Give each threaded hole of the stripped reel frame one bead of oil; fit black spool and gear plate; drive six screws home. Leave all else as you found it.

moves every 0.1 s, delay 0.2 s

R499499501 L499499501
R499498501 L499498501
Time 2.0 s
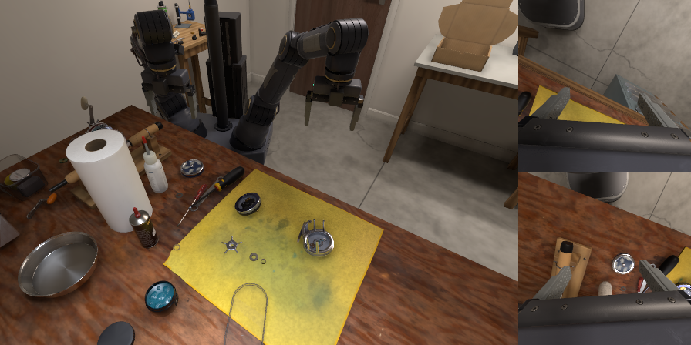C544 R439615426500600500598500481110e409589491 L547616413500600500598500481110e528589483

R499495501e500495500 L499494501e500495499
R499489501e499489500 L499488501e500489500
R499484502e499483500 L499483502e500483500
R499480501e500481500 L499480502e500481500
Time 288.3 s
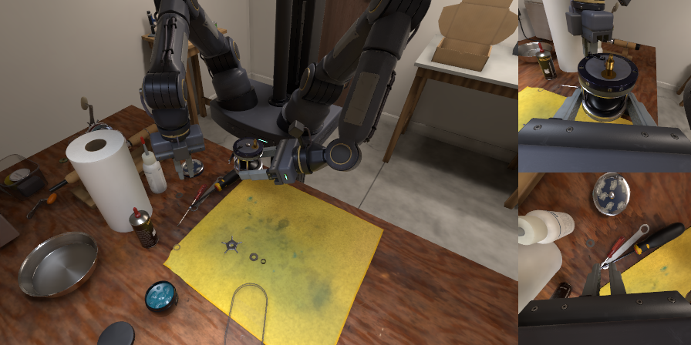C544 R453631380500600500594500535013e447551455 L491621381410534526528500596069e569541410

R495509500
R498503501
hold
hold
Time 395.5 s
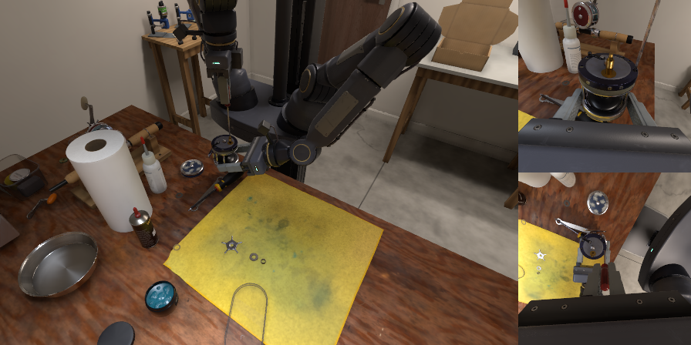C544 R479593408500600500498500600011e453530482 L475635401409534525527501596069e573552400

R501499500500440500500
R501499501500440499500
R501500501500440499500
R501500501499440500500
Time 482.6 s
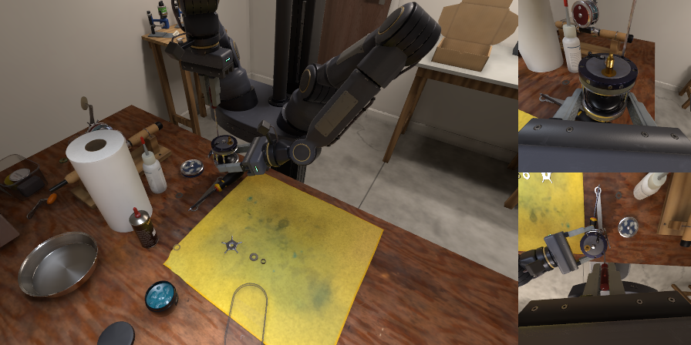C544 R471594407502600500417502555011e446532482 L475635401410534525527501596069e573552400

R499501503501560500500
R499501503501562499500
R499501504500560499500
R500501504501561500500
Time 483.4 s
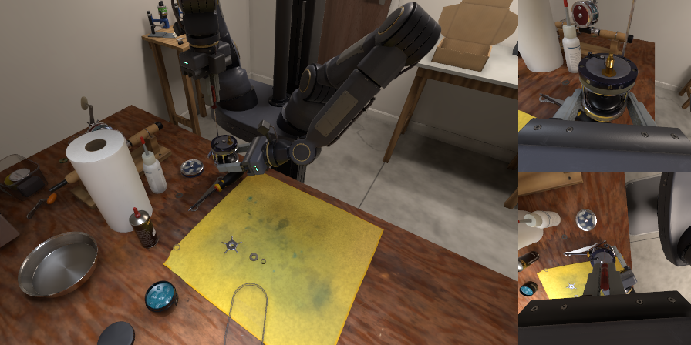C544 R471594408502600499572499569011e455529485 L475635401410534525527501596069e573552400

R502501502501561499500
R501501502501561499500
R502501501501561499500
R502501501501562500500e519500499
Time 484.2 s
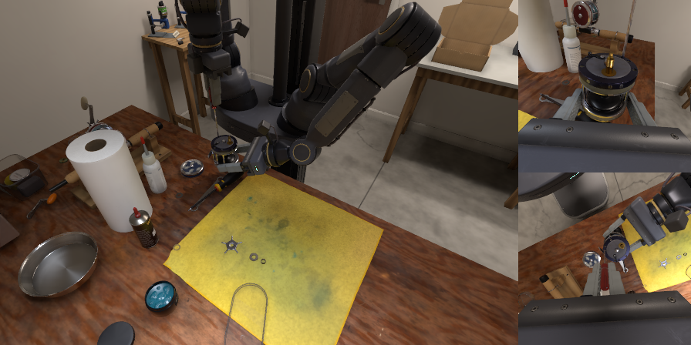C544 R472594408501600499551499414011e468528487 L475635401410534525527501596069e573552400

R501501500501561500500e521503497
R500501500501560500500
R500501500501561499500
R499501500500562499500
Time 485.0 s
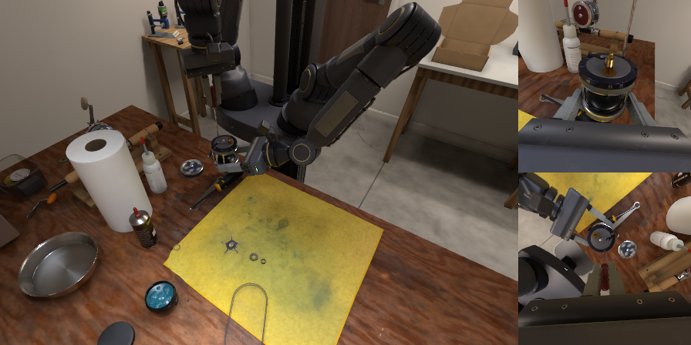C544 R472594407501600499405501469011e483530485 L475635401410534525527501596069e573552400

R500495502500478500500
R501497502499453500500
R501499503499443500500
R501499503499441500500
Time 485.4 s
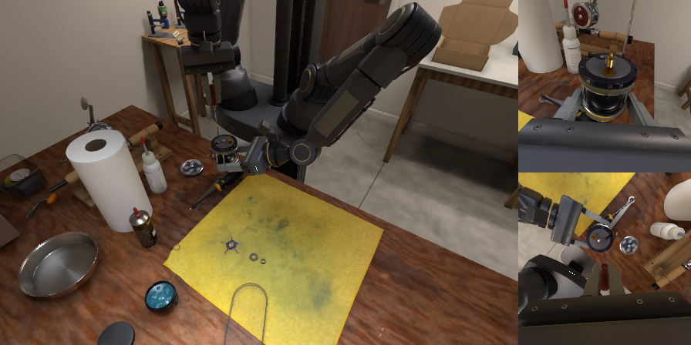C544 R472593407501600500406501465011e485531484 L475634401409534525527501596069e573552400

R500499503499440500500
R500499503499440500500
R500499504499440500500e485498502
R500499504499440500500e486499502
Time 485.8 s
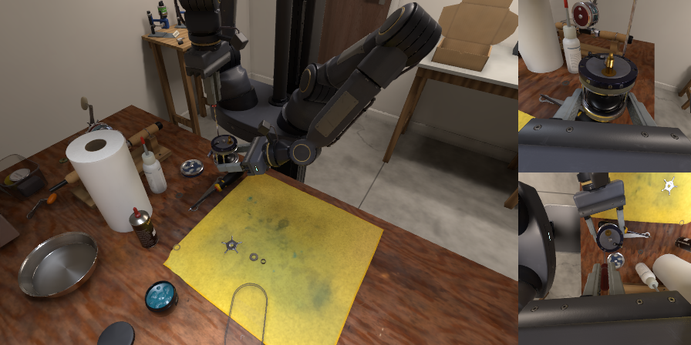C544 R472593407502600500467500405011e476528486 L475635401409534525527501596069e573552400

R499500503499440500500e485499501
R499500503499439500500
R498499502499440500500
R498499502499440501500
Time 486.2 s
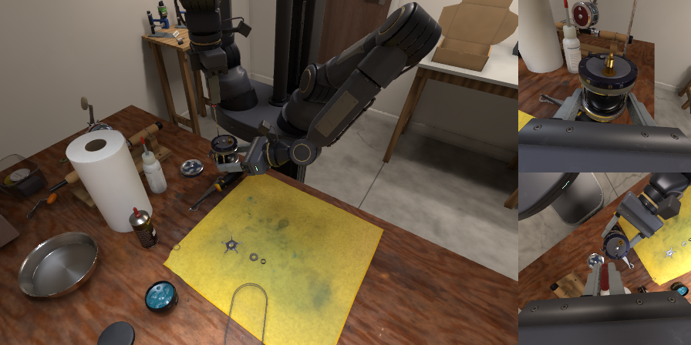C544 R472593408502600500554499416011e469528487 L475634401409534525527501596069e573552400

R498499502499440500500
R498499502499440500500
R498499502498439500500
R498499501498439500500
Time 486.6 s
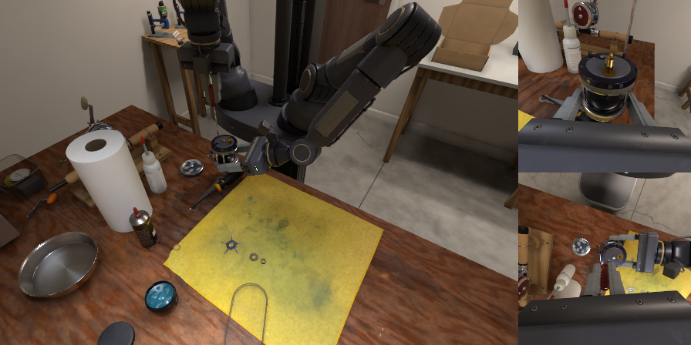C544 R471593408502600500599498489011e462528486 L475635401409534525527501596069e573552400

R498499501499439501500
R499500500499440501500e491503496
R500500500499439501500
R499499500499440500500
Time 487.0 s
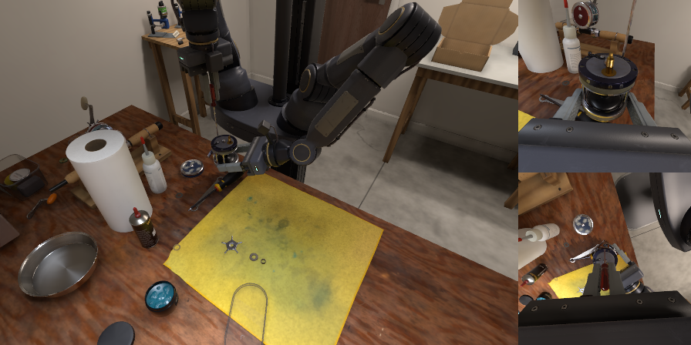C544 R471593408502600499570499571011e456528486 L475635401409534525527501596069e573552400

R499499500499440500500
R500500500499440500500
R501499500499439501500
R501499500499440501500
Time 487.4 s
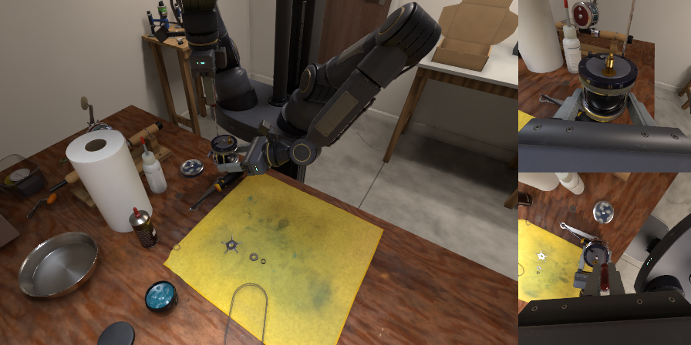C544 R471593407502600500488501599011e451530484 L475635401409534525527501596069e573552400

R501499501499439500500
R501499501499439500500e491504497
R501499501499441500500
R502500501499444500500
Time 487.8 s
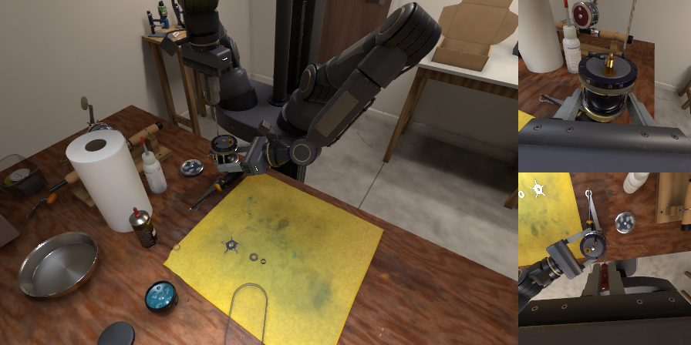C544 R471593407501600500415501552011e446532482 L475635401409534525527501596069e573552400

R501500501499464500500
R500499502
R500499502500498500500
hold
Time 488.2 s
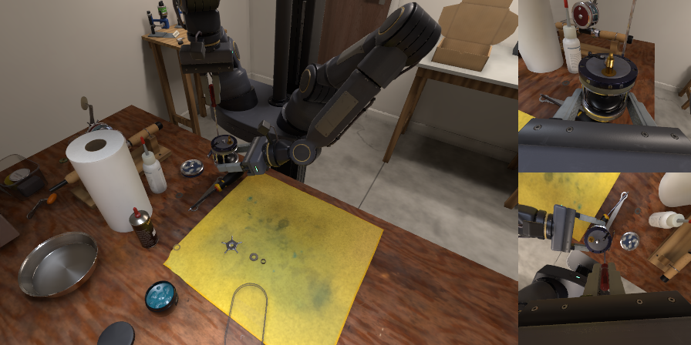C544 R472593407501600499400501490011e443533480 L475635401409534525527501596069e573552400

hold
R499502502
R499505502500504499500
R498504502500525499500
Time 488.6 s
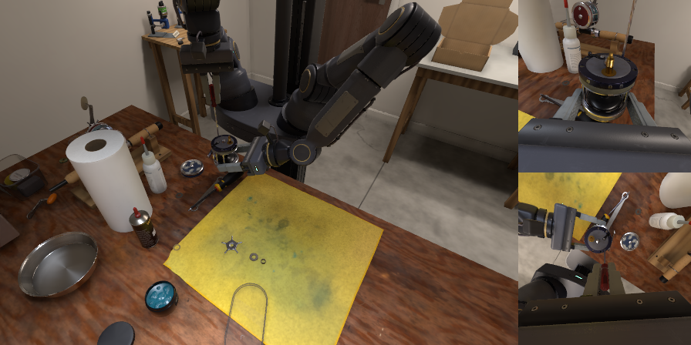C544 R472593407501600500401501490011e443533480 L475635401409534525527501596069e573552400

R498502502500547499500
R499501502501558500500
R499501502501561500500
R498501503501561500500
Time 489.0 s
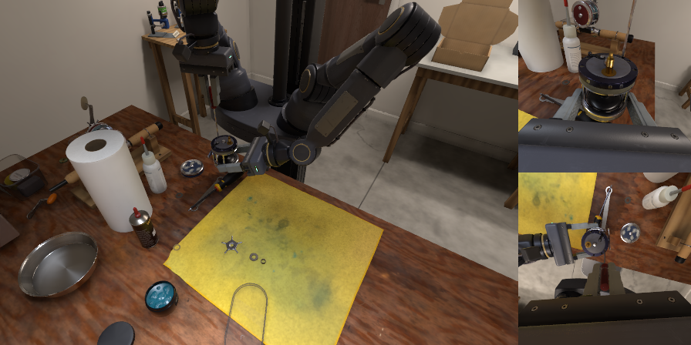C544 R471594407502600499406503535011e444533482 L475635401410534525527501596069e573552400

R498501503501560499500e513495504
R499501503501561499500
R500501503501561500500
R500501503501561500500
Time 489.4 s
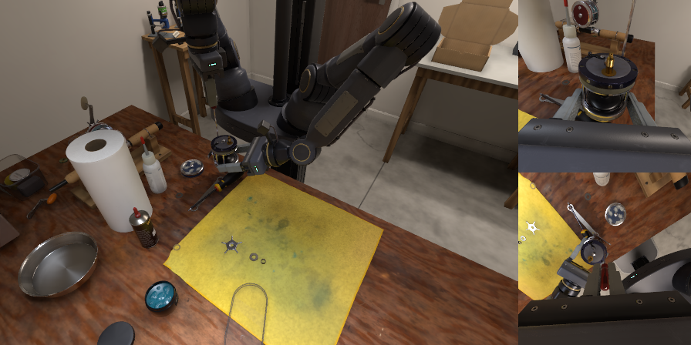C544 R470594407502600499469502595011e449530483 L475635401410534525527501596069e573552400

R500501503501561499500
R500501504501560499500
R501501504502560500500
R502501503502560500500
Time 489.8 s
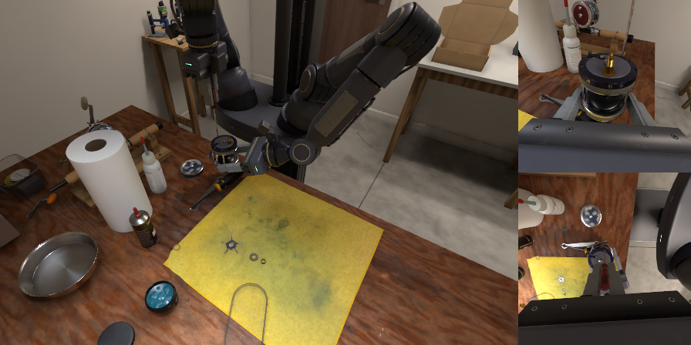C544 R470594408502600499556500583011e454529485 L475635401410534525527501596069e573552400

R502502502501560499500e517498501
R501502502501560499500
R502501502501560499500
R502501502501562499500
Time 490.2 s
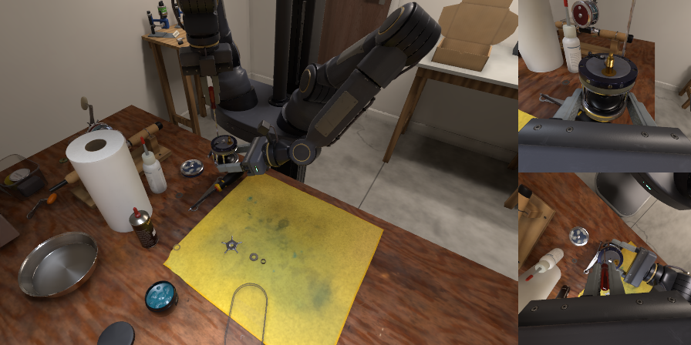C544 R471594408502600499600498509011e459528486 L475635401410534525527501596069e573552400

R502501501502561500500
R502501501502560499500
R501501500501560499500
R501501501501562499500e520502499
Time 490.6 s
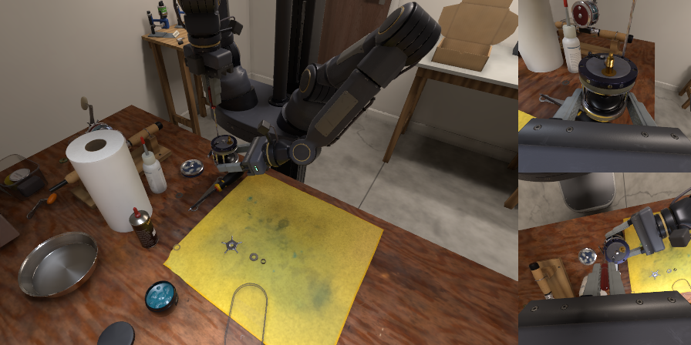C544 R472594408502600500569498428011e466527487 L475635401410534525527501596069e573552400

R501501500501560500500
R501501500501560500500
R500501500501562499500
R499501500501561499500
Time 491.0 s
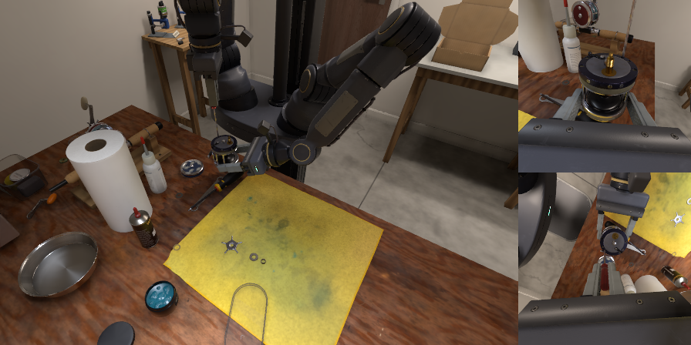C544 R472594407502600499487500401011e473528486 L475635401410534525527501596069e573552400

R499501500501560499500
R499501501501562500500
R499501501501558500500
R499498501500536500500
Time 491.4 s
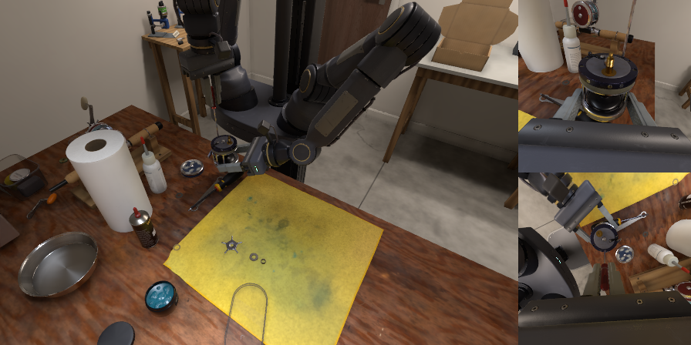C544 R472594407502600499414502449011e481530485 L475635401410534525527501596069e573552400

R500495502500509500500
R500495502499478500500e496498501
R501498502499453500500
R501499503499442500500
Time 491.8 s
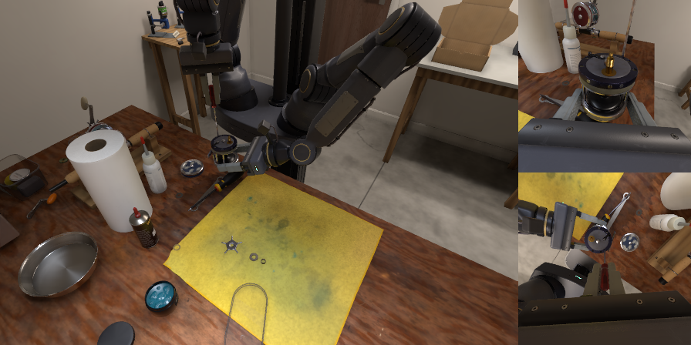C544 R471593407502600499401502483011e485531484 L475634402409534525527501596069e573552400

R501499503499439500500
R501499503498439500500
R500499503498440500500
R500499504499441501500
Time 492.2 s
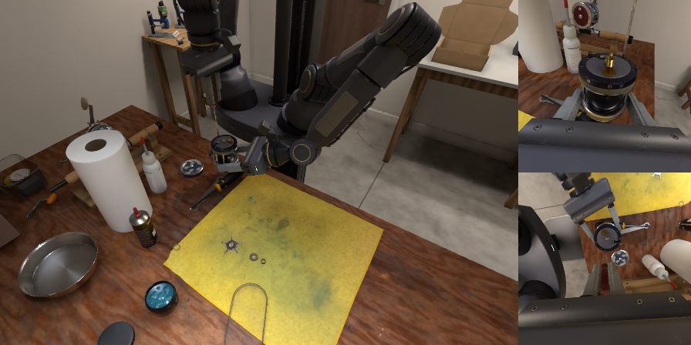C544 R472593407502600499448501414011e479529485 L475635401409534525527501596069e573552400

R499499503499439501500
R499500503499439500500
R499499503499439500500e486499500
R499499503499441500500
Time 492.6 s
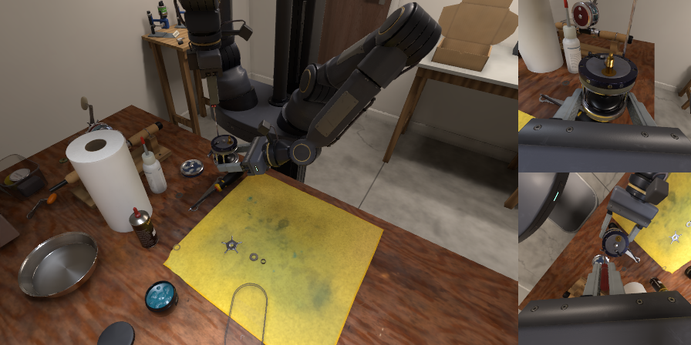C544 R472593408502600499534499406011e471528486 L475635401409534525527501596069e573552400

R499499503498440500500
R498499502498440500500
R498499502499440501500
R498499501499440501500
